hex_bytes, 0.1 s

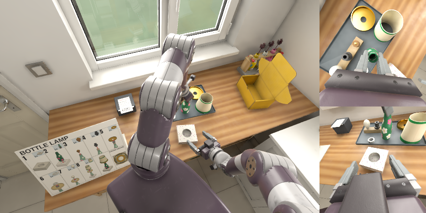R 198 788 324, -45 47 76, 86 0 51, 94. L 165 747 556, 34 90 27, 61 0 -79, 28. Base. Head 50 56. Camera 896, 0 83 56, 100 0 0

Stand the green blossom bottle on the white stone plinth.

8008008008008008000007F087774F7C77FE879D84800800800800800
